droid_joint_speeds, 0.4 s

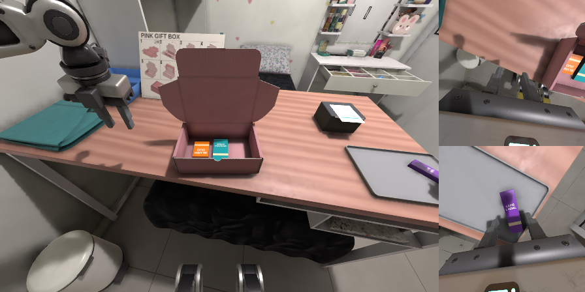R joints 74 86 -69 63 91 -91 -52, 359 -643 72, 8 4 -100, 47 -88 0, 54. L joints 115 55 -103 108 99 -94 51, 431 260 152, 9 8 -99, 0 -100 -8, 40. Torso joints 360. Base. Head 0 46. Camera 121 0 385, 70 0 -72, 0 -100 0

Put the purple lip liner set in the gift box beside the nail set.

[-0.15, 0.00, -0.07, -0.01, 0.10, 0.20, -0.03, 0.51, 0.00, 0.00, 0.00, 0.00, 0.00, 0.00, 0.00, 0.64, 0.000, 0.000, 0.000, 0.000, 0.00, 0.00]
